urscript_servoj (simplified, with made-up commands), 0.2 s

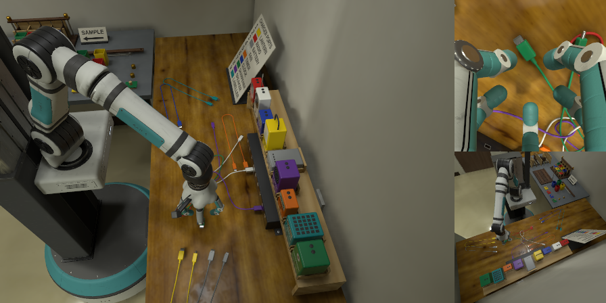R joints 31 18 105 0 57 -115, 495 -261 72, 0 0 -100, 11 99 0, 52, tips 0 -34 147, 32 -10 147, 20 27 146, -20 28 147, -32 -10 146. Torso joints 470. Base. Camera 509 -710 906, 9 62 -78, 99 -13 1
servoj([0.5419, 0.3129, 1.8339, 0.0009, 0.9943, -2.0045])
rq_move(172)
set_thumb([0.000, -0.034, 0.147])
set_index([0.032, -0.010, 0.147])
set_middle([0.020, 0.027, 0.146])
set_ring([-0.020, 0.028, 0.147])
set_little([-0.032, -0.010, 0.146])
set_torso([0.470])
set_base([0.000, 0.000, 0.0000])

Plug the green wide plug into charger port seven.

servoj([0.5425, 0.3258, 1.8461, 0.0003, 0.9703, -1.9873])
rq_move(181)
set_thumb([0.000, -0.031, 0.146])
set_index([0.028, -0.009, 0.146])
set_middle([0.018, 0.024, 0.145])
set_ring([-0.018, 0.024, 0.146])
set_little([-0.028, -0.009, 0.145])
